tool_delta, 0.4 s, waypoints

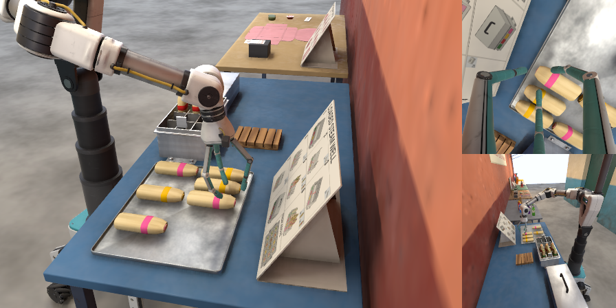R -13 623 931, 17 98 -4, -96 18 21, 60, tips 0 -36 199, 32 18 199, -32 19 200. Base. Camera 689, -1 49 87, 100 1 0

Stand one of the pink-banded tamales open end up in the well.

R501508537500500500492t500505500i496498500m504497500 B500500500
